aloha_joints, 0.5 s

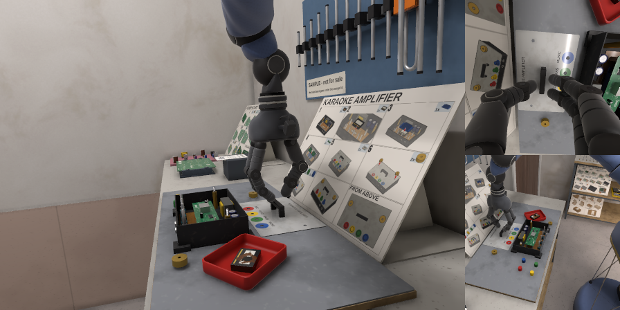R joints 123 25 -118 100 -72 26 -3, 780 -105 68, 0 1 -100, -97 26 0, 20, tips 0 -22 176, 15 20 178, -15 21 178. Torso joints 450. Base. Camera 419 -614 252, 45 88 -16, 88 -46 -7
[2.138, 0.442, -2.062, 1.743, -1.254, 0.460, -0.058, 0.13, 0.000, -0.022, 0.176, 0.015, 0.020, 0.178, -0.015, 0.021, 0.178, 0.450, 0.000, 0.000, 0.000]

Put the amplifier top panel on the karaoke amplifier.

[2.115, 0.442, -2.066, 1.744, -1.242, 0.437, -0.055, 0.14, 0.000, -0.022, 0.177, 0.015, 0.021, 0.178, -0.015, 0.021, 0.178, 0.450, 0.000, 0.000, 0.000]
